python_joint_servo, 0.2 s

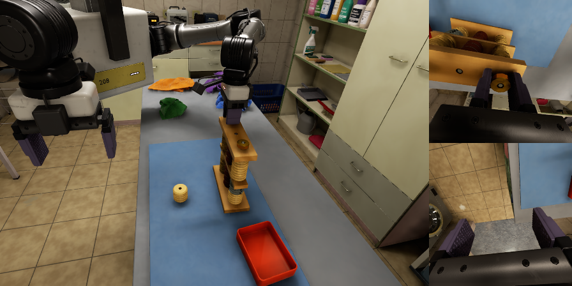R joints 115 54 -99 95 -75 100 -103, 523 -334 315, 0 0 -100, 59 81 0, 94. L joints 105 22 -99 88 104 -87 -64, 552 59 233, 0 0 -100, -77 64 0, 29. Torso joints 408. Camera 878 -426 553, -50 64 -58, 76 65 5
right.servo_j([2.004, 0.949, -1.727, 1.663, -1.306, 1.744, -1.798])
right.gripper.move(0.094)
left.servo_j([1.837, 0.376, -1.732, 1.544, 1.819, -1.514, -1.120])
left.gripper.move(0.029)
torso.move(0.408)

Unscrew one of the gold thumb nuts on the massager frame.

right.servo_j([2.002, 0.950, -1.728, 1.665, -1.308, 1.743, -1.798])
left.servo_j([1.862, 0.372, -1.772, 1.544, 1.846, -1.484, -0.617])
left.gripper.move(0.000)
torso.move(0.409)
